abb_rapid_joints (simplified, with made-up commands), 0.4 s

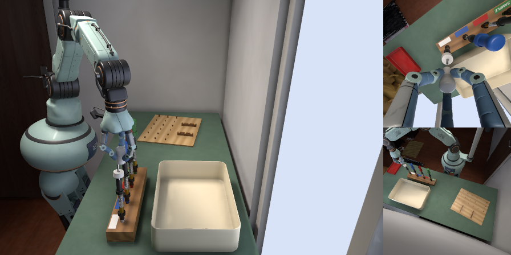R joints 56 35 74 4 68 -88, 335 -487 318, 0 0 -100, 86 51 0, 15, tips 0 -15 145, 12 8 146, -15 9 146. Torso joints 319. Base. Camera 525 -1290 776, 3 91 -41, 100 -2 3
MoveAbsJ [56.1,35.2,73.9,3.8,68.2,-87.8], v10, fine, tool0;
g_MoveTo 15.5;
Set_thumb [0.0,-14.8,144.6];
Set_index [12.3,7.9,145.8];
Set_middle [-15.3,8.9,145.9];
Set_torso [319.2];
Set_base [0.0,0.0,0.0];

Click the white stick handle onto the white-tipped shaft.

MoveAbsJ [56.8,33.5,77.7,5.0,65.8,-89.1], v40, fine, tool0;
g_MoveTo 17.2;
Set_thumb [-1.0,6.9,130.9];
Set_index [-20.3,-6.9,120.8];
Set_middle [18.5,-9.5,118.9];
